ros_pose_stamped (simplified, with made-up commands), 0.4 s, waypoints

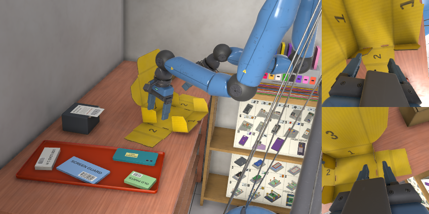R 476 -100 121, 63 0 -78, 0 -100 0, 42. L 501 138 80, 11 -1 -99, -92 37 -10, 79. Base. Camera -100 1320 725, 40 -81 -43, -89 -46 4
right_pose: {position: {x: 0.4764, y: -0.1001, z: 0.1209}, orientation: {x: 0.943, y: 0.001, z: 0.332, w: 0.001}}
right_gripper: {position: 0.0419}
left_pose: {position: {x: 0.5009, y: 0.1380, z: 0.0803}, orientation: {x: -0.558, y: 0.828, z: -0.035, w: 0.040}}
left_gripper: {position: 0.0789}
base: {forward: 0.0000, left: 0.0000, turn_left: 0.000}

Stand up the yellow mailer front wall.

right_pose: {position: {x: 0.4107, y: -0.0978, z: 0.1019}, orientation: {x: 0.915, y: 0.000, z: 0.404, w: 0.002}}
left_pose: {position: {x: 0.5009, y: 0.1392, z: 0.0703}, orientation: {x: -0.561, y: 0.827, z: -0.019, w: 0.030}}
left_gripper: {position: 0.0791}
